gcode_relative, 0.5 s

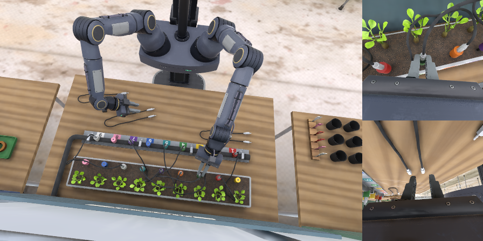R 437 -196 860, -23 67 -71, -94 -33 0, 27. L 753 166 936, 65 -21 -73, -31 -95 0, 11. Base. Camera 891 38 1957, -35 1 -94, -10 99 5

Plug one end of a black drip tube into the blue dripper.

T1 G91 G1 X-17.8 Y50.3 Z-30.9 A0.0 B0.0 C0.5 S26.8
T2 G91 G1 X1.1 Y1.1 Z6.8 A-0.3 B-0.8 C0.1 S23.9
